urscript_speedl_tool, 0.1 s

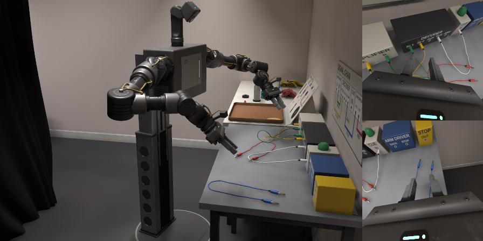R 201 529 1292, 72 68 -13, -18 0 -98, 34. L 557 527 1907, 47 68 -56, -77 0 -64, 34. Base. Camera 1551, 0 30 95, 100 2 0

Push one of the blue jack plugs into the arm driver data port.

speedl(in_tool([0.005, -0.005, 0.001, 0.00, 0.00, 0.00]), a=5) # right
rq_move(177) # right
speedl(in_tool([-0.006, 0.001, 0.001, 0.00, 0.00, 0.00]), a=5) # left
rq_move(177) # left
set_base([0.000, 0.000, 0.52])
